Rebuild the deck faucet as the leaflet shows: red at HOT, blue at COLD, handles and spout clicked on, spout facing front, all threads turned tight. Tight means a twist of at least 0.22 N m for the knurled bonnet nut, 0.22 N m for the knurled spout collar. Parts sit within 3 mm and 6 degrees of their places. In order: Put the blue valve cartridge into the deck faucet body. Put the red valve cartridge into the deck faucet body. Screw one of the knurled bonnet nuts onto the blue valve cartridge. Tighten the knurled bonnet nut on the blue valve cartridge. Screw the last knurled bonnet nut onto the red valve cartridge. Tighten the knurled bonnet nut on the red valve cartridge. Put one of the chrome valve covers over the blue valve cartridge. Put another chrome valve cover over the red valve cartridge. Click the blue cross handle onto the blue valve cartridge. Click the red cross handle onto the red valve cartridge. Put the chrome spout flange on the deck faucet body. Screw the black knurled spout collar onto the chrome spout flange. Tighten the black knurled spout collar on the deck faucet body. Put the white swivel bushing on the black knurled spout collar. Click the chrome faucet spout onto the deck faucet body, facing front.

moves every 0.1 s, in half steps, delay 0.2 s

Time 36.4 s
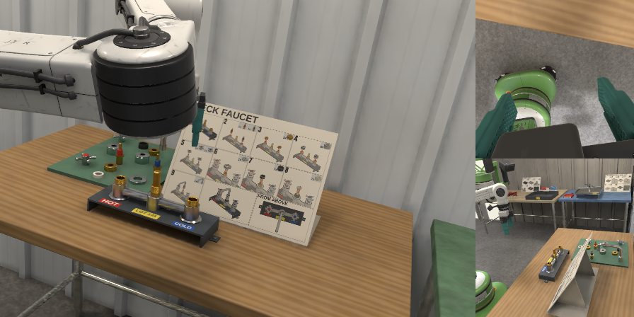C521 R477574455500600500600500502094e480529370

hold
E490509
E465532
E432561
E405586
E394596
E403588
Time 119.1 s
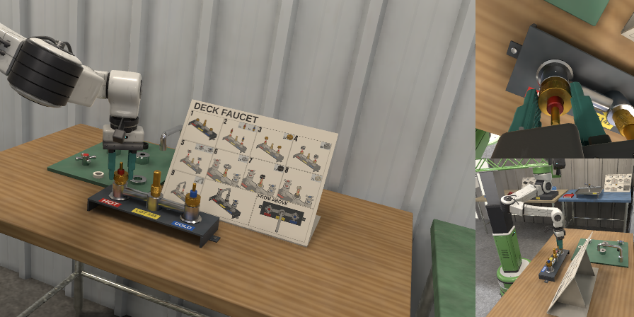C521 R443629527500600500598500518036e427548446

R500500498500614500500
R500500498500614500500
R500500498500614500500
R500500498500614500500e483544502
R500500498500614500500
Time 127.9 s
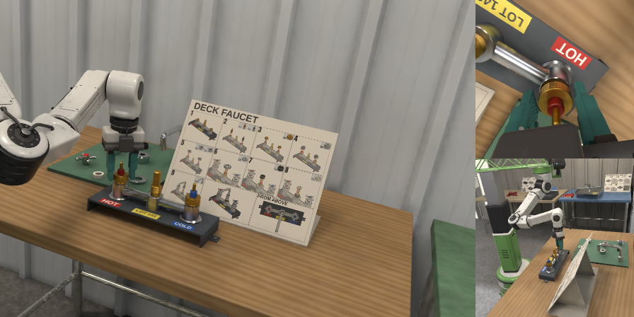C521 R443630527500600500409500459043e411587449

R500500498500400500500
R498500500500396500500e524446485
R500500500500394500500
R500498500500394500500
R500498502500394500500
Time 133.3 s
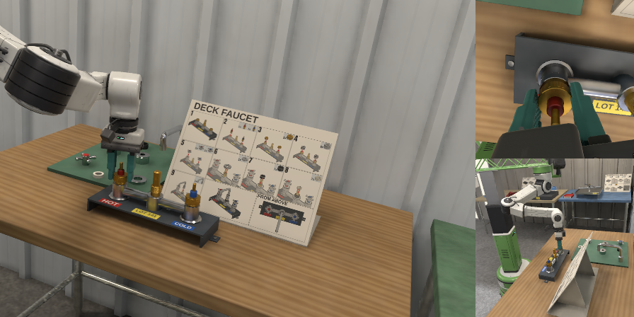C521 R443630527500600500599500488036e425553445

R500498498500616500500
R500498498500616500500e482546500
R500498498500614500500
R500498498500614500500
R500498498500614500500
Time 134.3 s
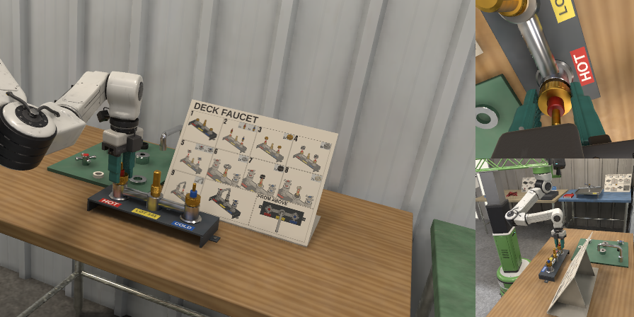C521 R443630527500600500441500419036e415579446

R500498498500526500500
hold
hold
R498500502
R498500502500492500500
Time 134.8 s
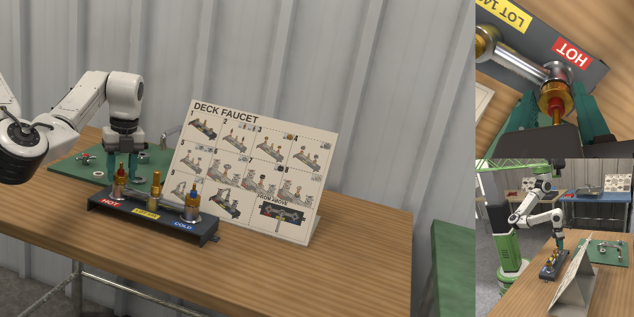C521 R443630527500600500409500459043e411586449

R500500502500456500500
R500500500500414500500e523456487
R500500500500394500500
R498500500500390500500
R500498500500390500500e523446489
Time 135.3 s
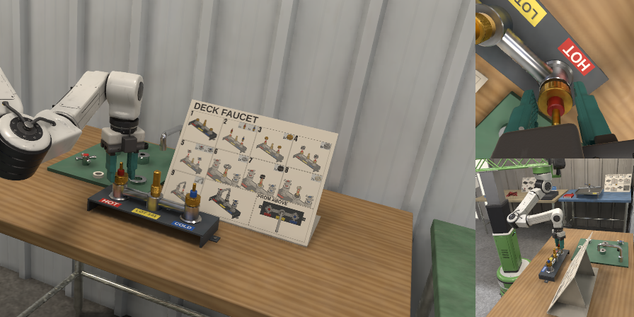C521 R443630527500600500426500433043e414582447

R500498500500390500500
R500498500500392500500
R500500500500392500500e519448496
R500500500500390500500
R500500500500390500500
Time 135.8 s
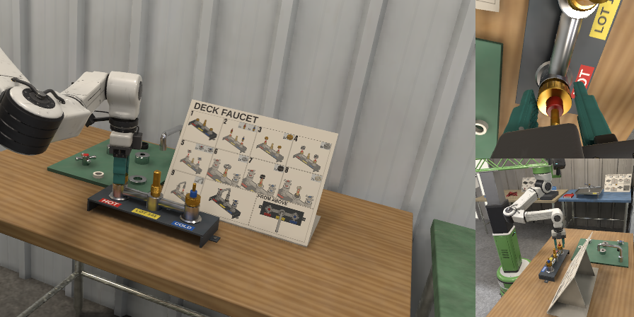C521 R443630527500600500516500401043e419569445

R500498500500390500500
R500498500500392500500
R500498500500392500500
R500500500500390500500
R500498500500390500500e518450512
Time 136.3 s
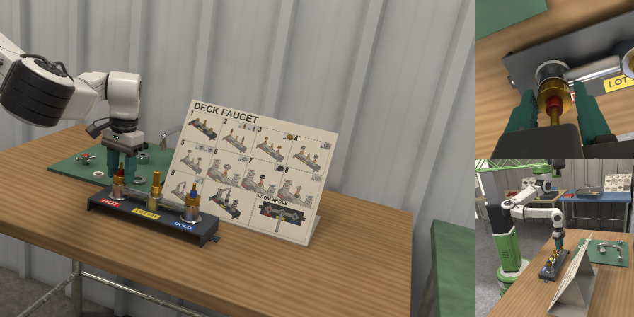C521 R443630527501600500592499460043e424556445

R500500500500390500500
R500498500500392500500
R498500500500392500500
R500498500500390500500
R500500498500390500500
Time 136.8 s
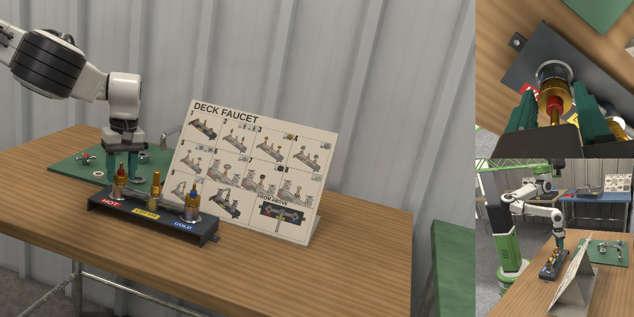C521 R443630527500600500583500556043e428544447

R500498500500390500500
R498500500500390500500
R500498500500390500500
R500500500500392500500e511458523
R500500500500392500500
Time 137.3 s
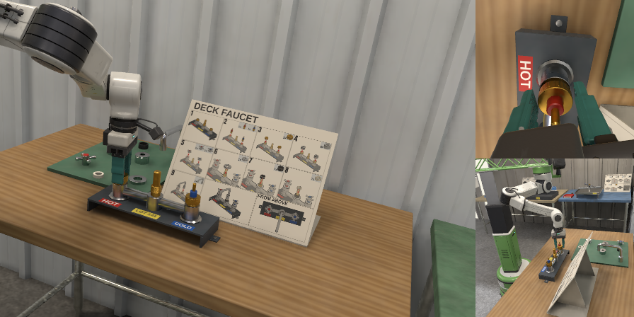C521 R443630527500600500497500600043e431534451

R500500500500390500500
R500498500500390500500
R500498500500398500500
R500498500500436500500
R500500500502476500500
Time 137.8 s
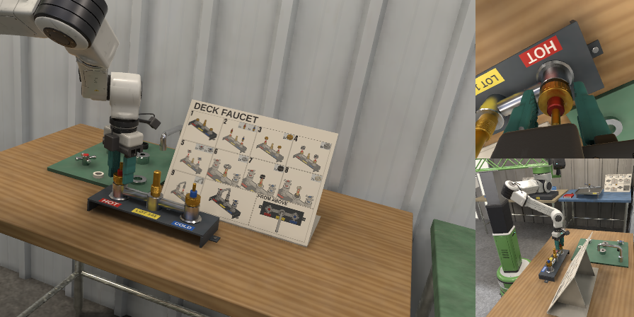C521 R443630527500600500415500552043e434523456

hold
R500500500500500500460
R500498500500500500460
R500498500500500500460
hold
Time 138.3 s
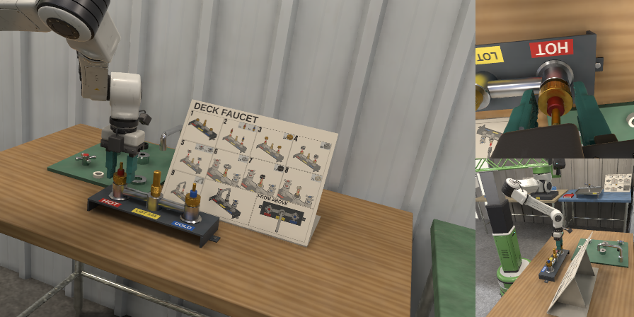C521 R443630527500600500403500525043e434521458

R500500500500500500463
hold
hold
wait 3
R500500500500544500500
R500500500500590500500
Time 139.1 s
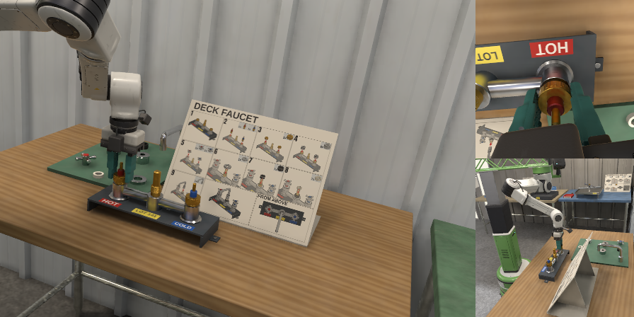C521 R443630527500600500403500525036e434521458

R500500500500608500500
R500500500500608500500
R500500500500610500500
R500500500500610500500
R500500500500608500500
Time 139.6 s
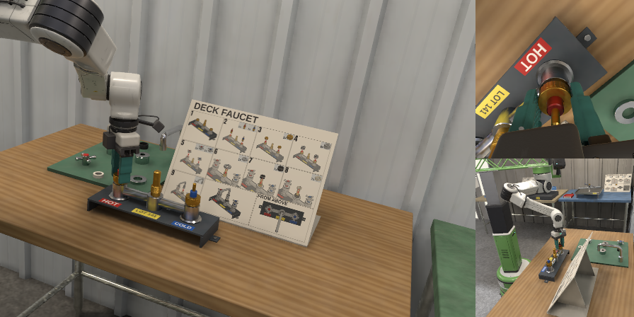C521 R443630527500600500451500587036e432528453

R500500500500608500500e491536484
R500500500500610500500
R500500500500610500500
R500500498500610500500
R500500498500608500500
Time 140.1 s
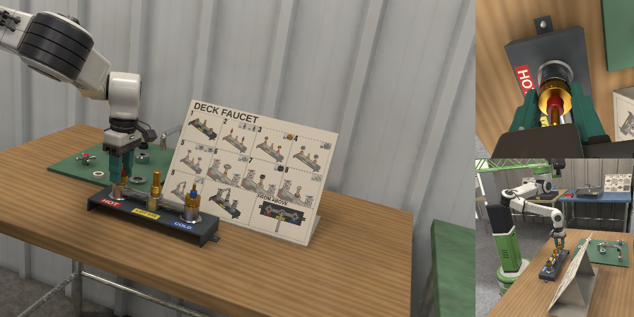C521 R443630527500600500547500588036e430538449

R500500498500608500500e488536489
R500500498500610500500
R500500498500610500500
R500500498500610500500
R500500498500610500500
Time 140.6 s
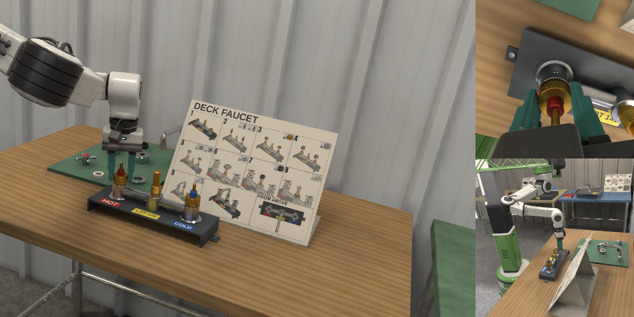C521 R443630527500600500600500509036e427549446

R500500498500608500500
R500500498500608500500e484542497
R500500498500610500500
R500500498500610500500
R500500498500610500500
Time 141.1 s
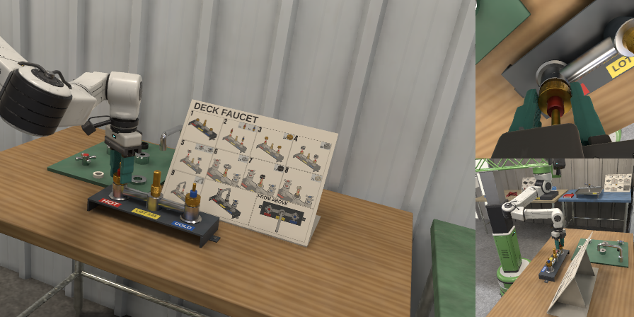C521 R443630527500600500562500421036e423561445

R500500498500608500500e481546504
R500500498500606500500
R500500498500588500500
R500500498500568500500
R500500498500552500500
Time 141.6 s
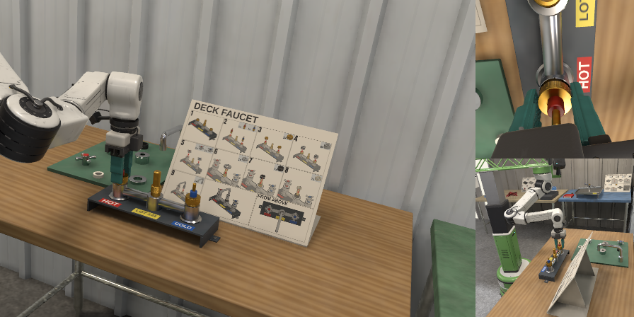C521 R443630527500600500470500405036e417574445

R500500500500544500500e493512503
R498500500500536500500e502492498
R498500500500532500500e509480496
R498500500500530500500
R500500500500526500500
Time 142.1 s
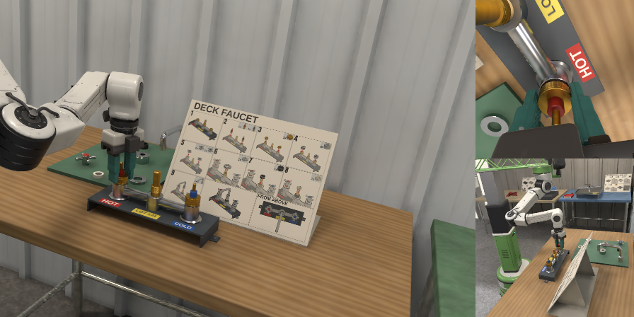C521 R443630527500600500434500425036e415578446

R500500500500518500500
R500500498
hold
hold
R500500500500504500512
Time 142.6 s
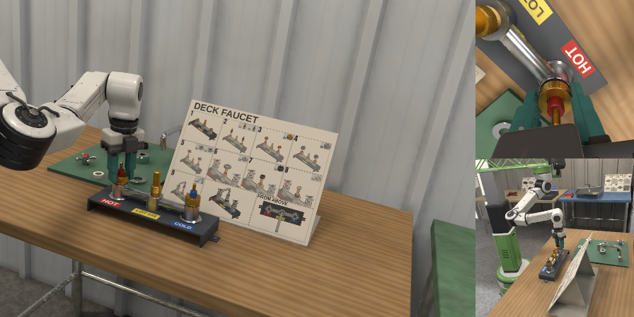C521 R443630527500600500425500434036e415578446

hold
hold
hold
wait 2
R494496507
R485488523e517494516
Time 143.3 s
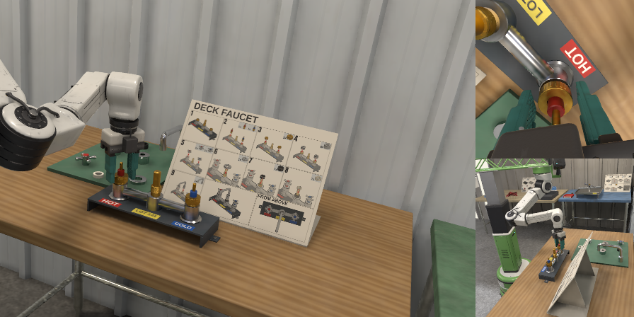C521 R443630527500600500424500435048e415578446

R473486549500500500509
R461490577
R457500601
R460506616e551522605
R470510620e549516615
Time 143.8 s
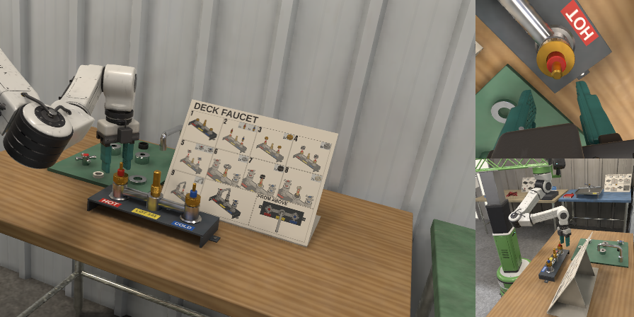C521 R437628540500600500424500435048e420579453

R481512623e541514620
R497514624e535508622
R510516623e527502620
R523516620e522494617
R536518616e515488612
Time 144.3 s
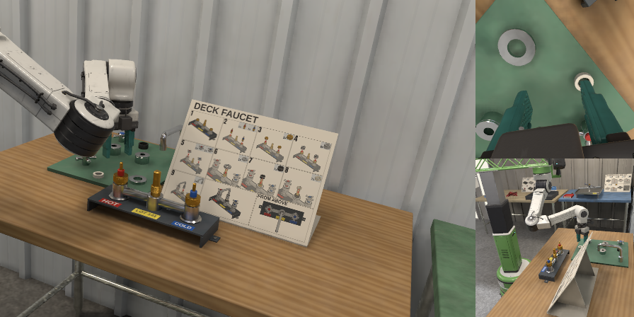C521 R431631572500600499424499435057e432583484

R543516605e509484598
R542512587e504484585
R539508566e502484564
R531506546
R521504525
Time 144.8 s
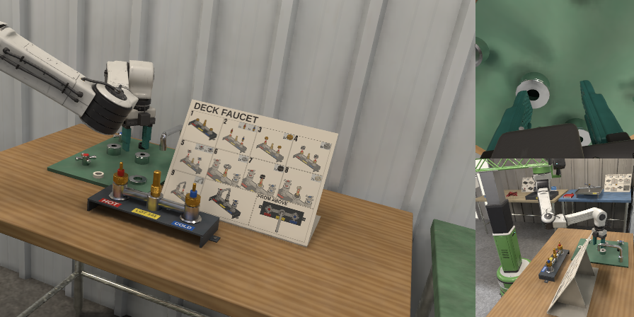C521 R440636599499600499424499435057e435580512

hold
R504498501
hold
hold
R500516500
R500534502
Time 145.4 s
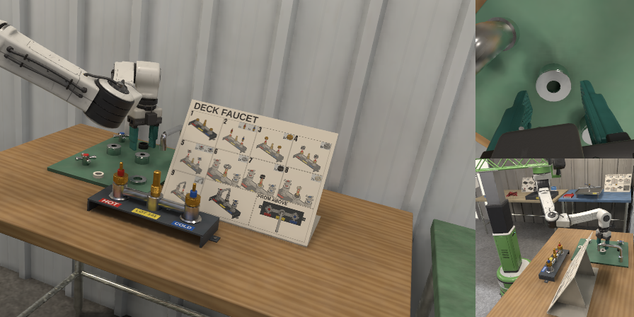C521 R443636604500600500424500435057e435579518

R500542502
R502538500
R500530500e496508501
R500520500
R500510500
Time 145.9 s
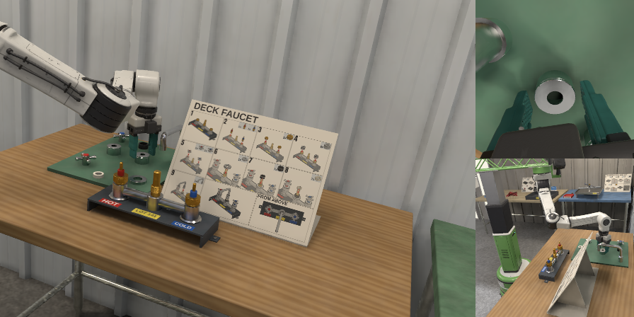C521 R443644604500600500424500435057e433582519

hold
R500500498
R502498498500500500460
R500498500500500500460
R500498500500500500460
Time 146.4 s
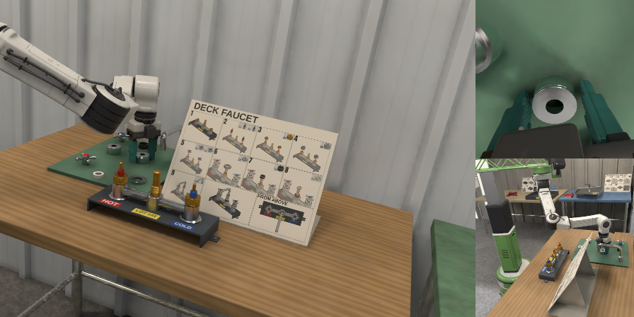C521 R443647604500600500424500435057e433583519

R500498500500500500460
R500500500500500500460
R500500500500500500490
R500500500500500500490
R500500500500500500490
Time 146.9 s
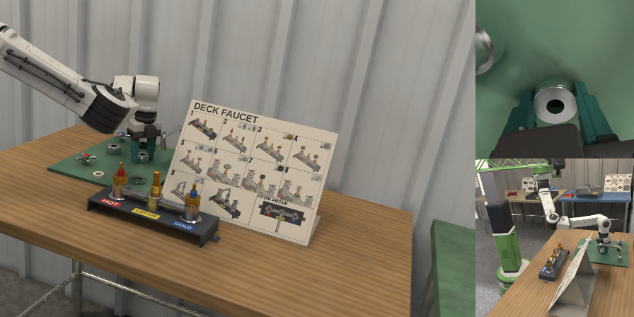C521 R443647604500600500424500435045e433583519

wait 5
R500474500
R499446496
R501414478e522466476
R501400457e528458457
R507398430
R508412408
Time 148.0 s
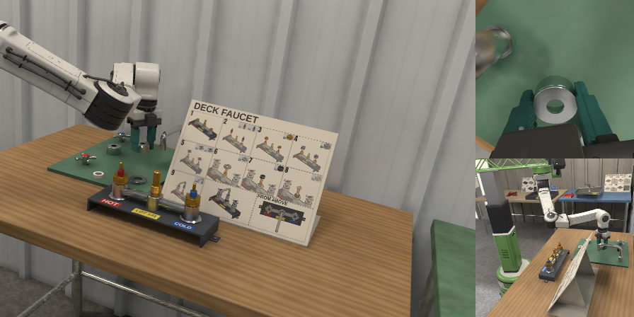C521 R444634601500600500424501435045e435580516

R514426390e516464399
R521438384e516444389
R528448379e507438383
R533458378e497436383
R541466376e484448384
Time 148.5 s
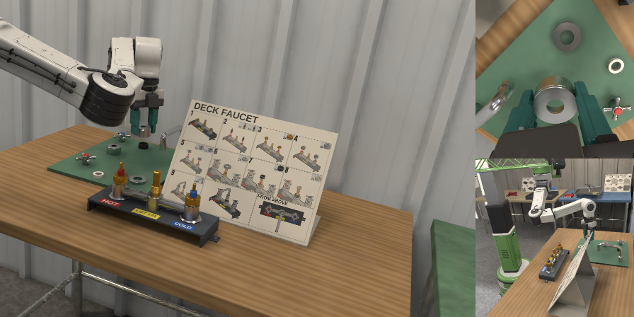C521 R448614575501600501424501435045e440569493

R549472378e474468396
R559478382e467480407
R564486385e465486419
R571492389e466488431
R579498392e471484445
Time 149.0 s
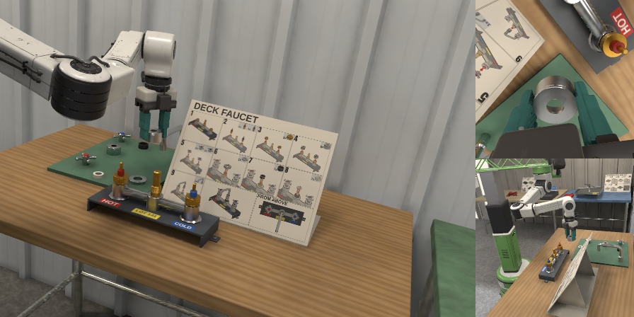C521 R461606544500600500424500435045e436558464

R586508398
R588516407
R583528420
R571542436
R545556461e497518503
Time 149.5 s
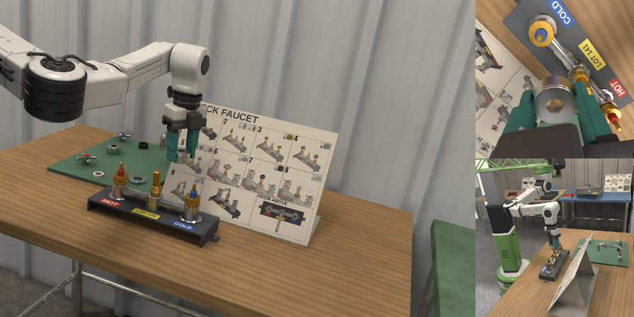C521 R482608517499600500424500435045e429556451

R522564482e497522505
R507556495
R502542500
R500522502
hold
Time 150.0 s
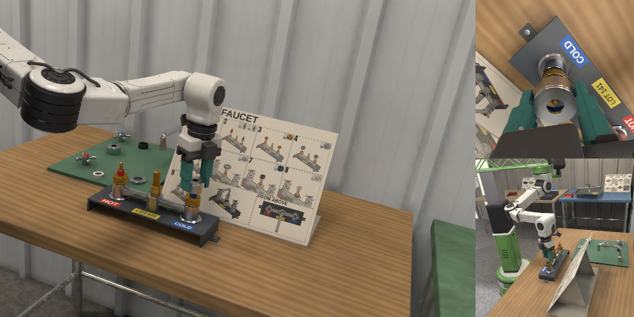C521 R491622510500600500424500435045e428561451

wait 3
R500500500
hold
hold
R498500502
hold
R500500500
hold
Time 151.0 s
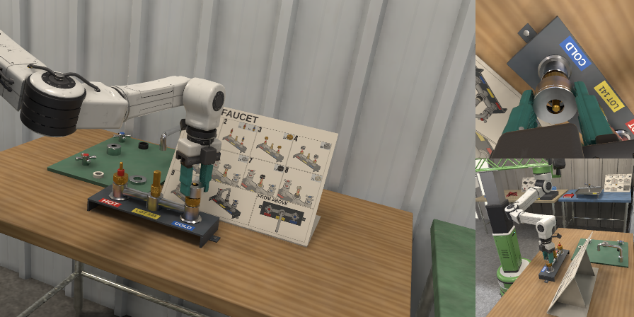C521 R491624510500600500424500435045e427563452

R500500500
R500502500
R500506500
R500510500
R500512500
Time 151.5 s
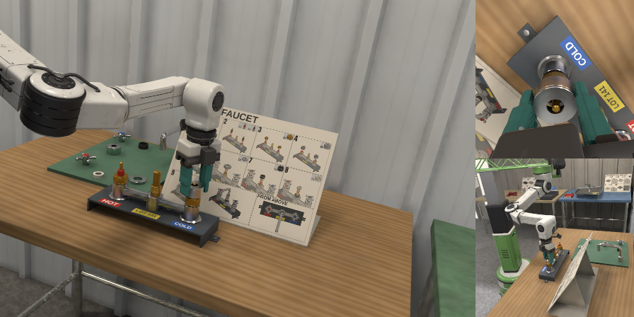C521 R491625510500600500424500435045e427563452

R500510500
R500510498
R500510498
R500510500
R500512500
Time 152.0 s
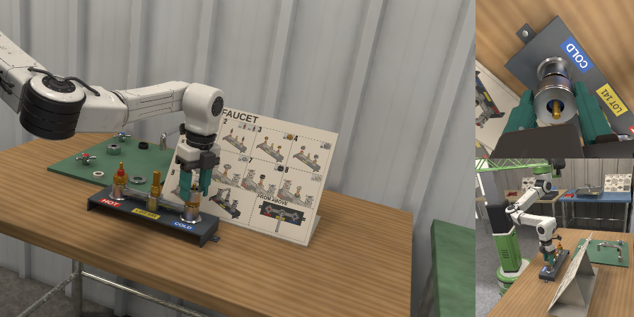C521 R491627510500600500424500435045e427565452

R500512500
R500512500
R500508500500500500512
hold
hold
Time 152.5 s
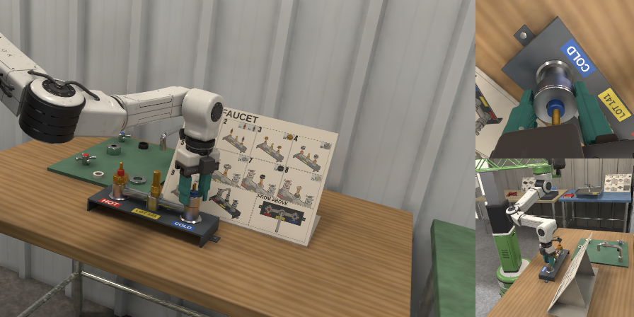C521 R491631510500600500424500435045e427567453

hold
hold
hold
hold
hold
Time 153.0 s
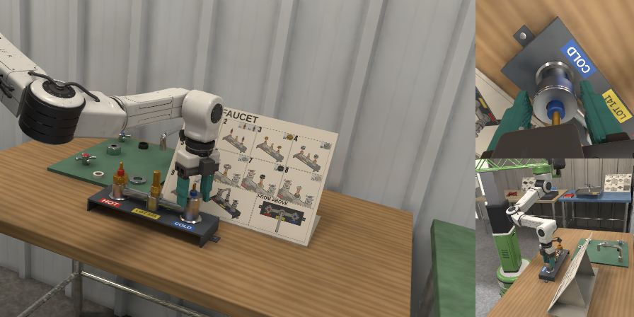C521 R491631510500600500424500435057e427567453

R497476503
R492448508e506470491
R474426523e506462489
R456420544500498500500e508466493
R436434568500496500500e509480504
R422456585500494500500e515490518
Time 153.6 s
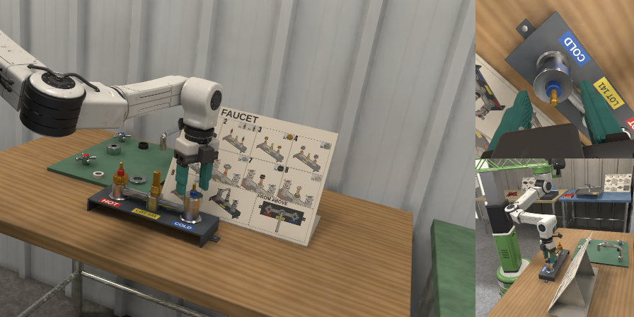C521 R489622512500600500424500435057e427562451

R414478596500494502500e518502529
R415492598500494502500e522510540
R417506601500494502500e526516551
R419514601500492500500e526518559
R422520604500492500500e526522567
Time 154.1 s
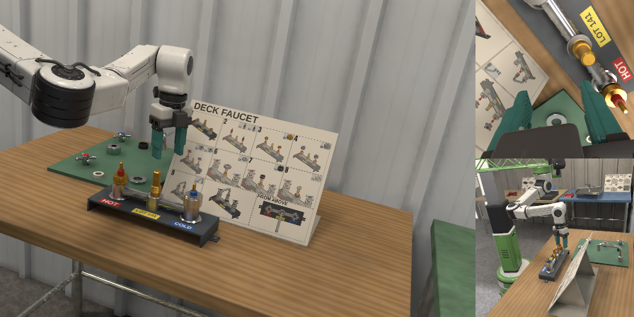C521 R469612534500600500427500432057e431560457

R424522604502494500500e526522579
R426528605502494502500
R430530606502492500500
R434532606500492500500
R434534606500492500500e512520605
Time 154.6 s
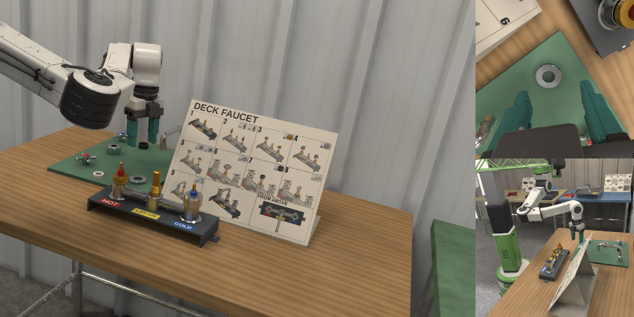C521 R448617561500600500431500427057e438566476

R437538609500494500500e505518608
R439540610502494500500e497520610
R444540608502494500500e489520608
R446540605502494500500e483518605
R455536593
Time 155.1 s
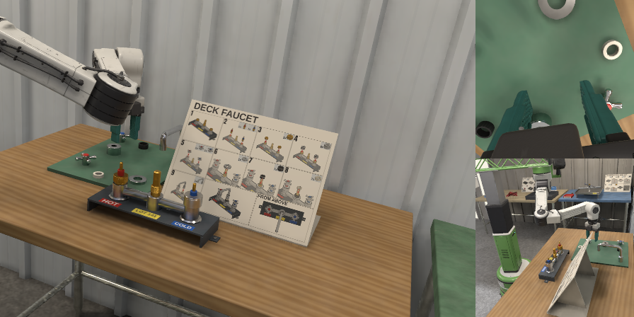C521 R431627590500600499436499423057e440572504

R465532578500496498500
R475522556
R483514539
R494506519
R499502506502500500500
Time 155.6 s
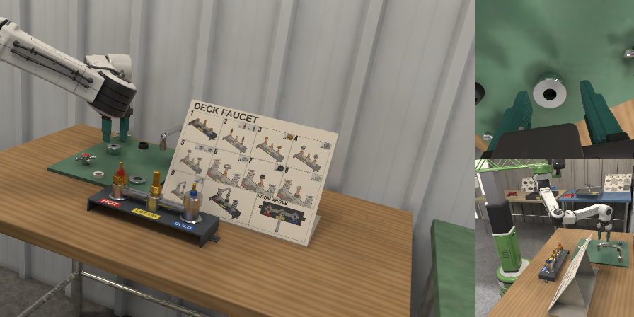C521 R419636612500600499439499421057e434576528

hold
hold
hold
hold
hold
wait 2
